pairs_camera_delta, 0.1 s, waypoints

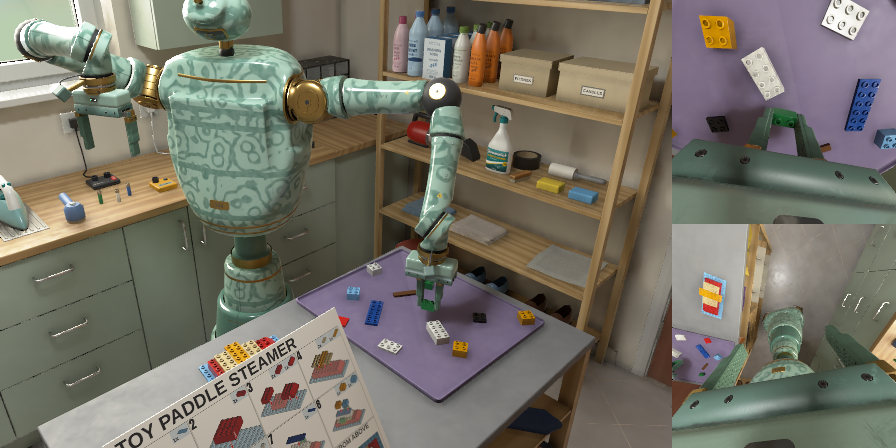R -483 -167 1207, 1 89 46, -94 -15 31, 110. L 222 187 1339, 1 89 45, -90 -19 40, 31. Base. Camera 838, -1 -89 -45

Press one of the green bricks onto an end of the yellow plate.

R: position x=+0 y=+0 z=+0 rotation rx=-0.1 ry=+0.0 rz=+0.0 | L: position x=-115 y=+10 z=-29 rotation rx=+0.3 ry=-14.1 rz=-6.7 grip=-10 | base forward=+0 left=+0 turn_left=+0.0
